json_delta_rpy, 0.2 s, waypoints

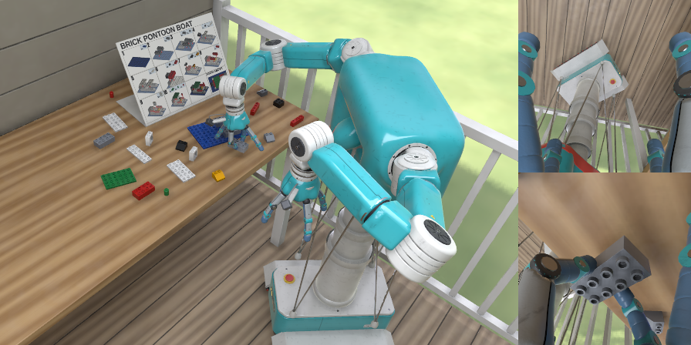R 412 -196 61, -15 10 -98, -55 -84 0, 25, tips 0 -18 122, 86 0 117, 0 20 122, -86 0 117. L 333 329 302, 0 0 -100, 97 24 0, 126, tips 0 73 123, 73 0 123, 0 -73 123, -73 0 123. Base. Camera 566 1072 1134, -13 -72 -68, -99 9 10

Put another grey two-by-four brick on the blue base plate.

{"right": {"position": {"x": 18.5, "y": -21.3, "z": 11.6}, "rotation": {"roll": 0.0, "pitch": 0.0, "yaw": 14.0}, "grip": 0.08, "thumb": {"thumb_x": 0.0, "thumb_y": 24.8, "thumb_z": -16.3}, "index": {"index_x": -3.0, "index_y": 0.0, "index_z": 2.0}, "middle": {"middle_x": 0.0, "middle_y": -35.8, "middle_z": -26.8}, "ring": {"ring_x": 3.5, "ring_y": 0.0, "ring_z": 1.6}}, "left": {"position": {"x": 0.0, "y": 0.0, "z": -0.1}}, "base": {"forward": 0.1, "left": 0.0, "turn_left": 0.0}}
